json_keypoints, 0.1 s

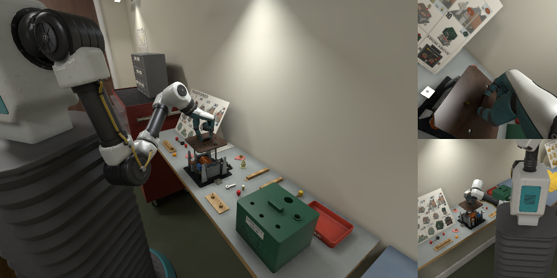R 351 -354 976, -11 -14 -98, 76 -65 1, 13, tips 16 27 124, 16 67 125, 7 45 63, -10 43 56, -22 42 51. Base. Camera -339 -614 1333, 84 30 -44, 32 -95 -3
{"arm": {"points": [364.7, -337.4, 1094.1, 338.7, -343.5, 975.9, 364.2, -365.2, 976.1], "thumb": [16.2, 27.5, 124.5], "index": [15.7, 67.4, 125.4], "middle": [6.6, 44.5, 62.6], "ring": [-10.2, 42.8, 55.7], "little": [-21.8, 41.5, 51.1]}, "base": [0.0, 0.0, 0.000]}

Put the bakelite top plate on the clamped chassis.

{"arm": {"points": [364.5, -338.7, 1087.7, 343.7, -349.2, 969.5, 359.0, -362.1, 969.7], "thumb": [20.9, 66.6, 106.4], "index": [21.9, 29.3, 106.3], "middle": [6.6, 44.6, 62.5], "ring": [-10.4, 43.0, 55.3], "little": [-21.1, 40.6, 52.0]}, "base": [0.1, 0.1, 0.000]}
